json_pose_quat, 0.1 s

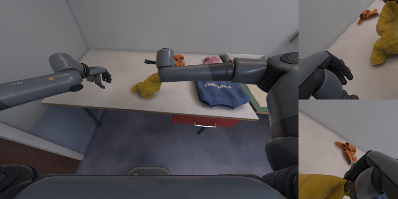R 663 -103 954, 16 -7 -98, 91 -37 18, 0, tips 16 49 120, 24 58 126, 6 52 123, -13 49 121. L 556 249 961, 8 -3 -100, -93 35 -8, 31, tips 17 -23 123, 26 -71 125, 6 -71 125, -15 -71 121. Base. Head 0 52. Camera 126 0 1358, 62 0 -78, 0 -100 0
{"right": {"position": [0.663, -0.103, 0.954], "rotation": [0.075, 0.827, 0.555, 0.049], "gripper": 0.000, "thumb": [0.016, 0.049, 0.120], "index": [0.024, 0.058, 0.126], "middle": [0.006, 0.052, 0.123], "ring": [-0.013, 0.049, 0.121]}, "left": {"position": [0.556, 0.249, 0.961], "rotation": [0.023, -0.571, 0.820, -0.035], "gripper": 0.031, "thumb": [0.017, -0.023, 0.123], "index": [0.026, -0.071, 0.125], "middle": [0.006, -0.071, 0.125], "ring": [-0.015, -0.071, 0.121]}, "base": [0.000, 0.000, 0.000], "head": [0.001, 0.901]}

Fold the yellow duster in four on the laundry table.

{"right": {"position": [0.675, -0.137, 0.932], "rotation": [0.060, 0.810, 0.582, 0.047], "thumb": [0.022, 0.075, 0.105], "index": [0.022, 0.032, 0.114], "middle": [0.006, 0.044, 0.119]}, "left": {"position": [0.556, 0.231, 0.958], "gripper": 0.032, "thumb": [0.017, -0.022, 0.124], "ring": [-0.015, -0.072, 0.121]}, "head": [0.004, 0.900]}
